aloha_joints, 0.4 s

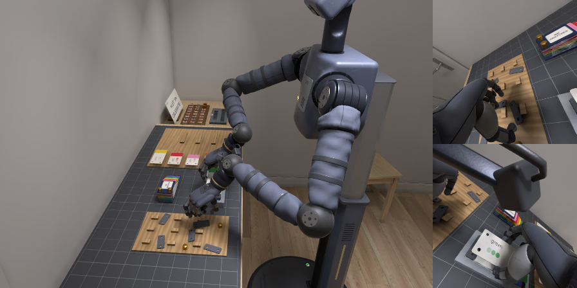R joints 66 15 -105 109 25 -89 107, 431 20 93, 0 0 -100, 100 -6 0, 55, tips 14 10 124, 24 80 126, 6 80 125, -10 41 60, -22 40 54. L joints 13 36 -42 115 3 -81 64, 469 203 64, 0 0 -100, -96 -27 0, 41, tips 15 -8 117, 15 -85 118, 6 -43 74, -10 -40 66, -21 -39 59. Torso joints 875. Base. Camera 390 1066 802, 3 -88 -47, -100 -3 0
[0.235, 0.636, -0.729, 2.002, 0.054, -1.412, 1.115, 0.43, 0.015, -0.008, 0.117, 0.015, -0.085, 0.118, 0.006, -0.043, 0.074, -0.010, -0.040, 0.066, -0.021, -0.039, 0.059, 1.151, 0.253, -1.836, 1.898, 0.437, -1.555, 1.876, 0.57, 0.014, 0.010, 0.124, 0.024, 0.080, 0.126, 0.006, 0.080, 0.125, -0.010, 0.041, 0.060, -0.022, 0.040, 0.054, 0.875, 0.000, 0.000, 0.000]

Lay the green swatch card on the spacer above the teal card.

[0.235, 0.636, -0.729, 2.002, 0.054, -1.412, 1.115, 0.43, 0.015, -0.008, 0.117, 0.015, -0.085, 0.118, 0.006, -0.043, 0.074, -0.010, -0.040, 0.066, -0.021, -0.039, 0.060, 1.144, 0.252, -1.842, 1.894, 0.420, -1.552, 1.882, 0.42, 0.014, 0.016, 0.124, 0.023, 0.078, 0.125, 0.006, 0.078, 0.124, -0.010, 0.041, 0.060, -0.021, 0.041, 0.054, 0.875, 0.000, 0.000, 0.000]
